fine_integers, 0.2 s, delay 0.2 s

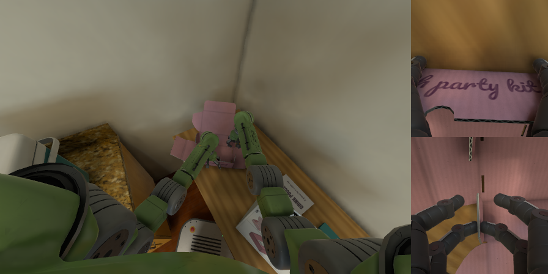R 617 -98 79, 9 0 -100, 0 100 0, 36, tips 18 -26 146, 18 26 147, -18 6 140, -18 -7 141. L 484 55 15, -2 0 -100, -4 100 0, 126, tips 19 74 146, 18 -74 146, -18 -74 147, -18 73 147. Base. Camera 103 12 817, 59 10 -80, 16 -99 0
61703,-9790,7930,56,30491,-6,3582,1816,-2591,14613,1842,2591,14661,-1842,650,14002,-1842,-736,14078,48379,5538,1499,633,-31194,-10,12610,1871,7422,14609,1842,-7402,14646,-1842,-7382,14657,-1842,7337,14667,0,0,0

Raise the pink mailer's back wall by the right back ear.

58500,-9697,6532,58,30561,-14,3638,1812,-2607,14615,1842,2645,14624,-1842,-503,13359,-1842,477,13469,48088,5686,543,712,-30927,-61,12610,1875,7431,14605,1842,-7450,14623,-1842,-6169,15022,-1842,6142,15066,14,-12,2
